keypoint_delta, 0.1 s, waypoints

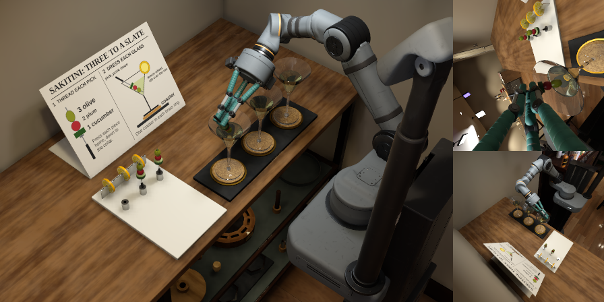R -3 1123 1176, -53 52 -67, -4 78 63, 9. Camera 1369, 1 73 69, 100 -1 0

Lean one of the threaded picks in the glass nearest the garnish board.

R499498499501506504502499499
